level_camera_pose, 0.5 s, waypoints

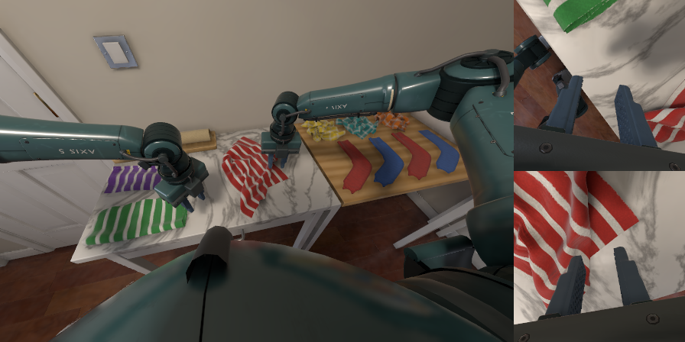R 66 418 398, -3 100 6, 100 2 3, 30. L -170 411 248, 0 100 2, 52 -2 86, 34. Base. Head -11 49. Camera 1353, 0 75 66, 100 0 0
R516605350497600506600502503030 L458603312500600502552498586034 B500500500 E500500

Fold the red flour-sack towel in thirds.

R521616354500600500587500549034 L496616318501600499548500588034
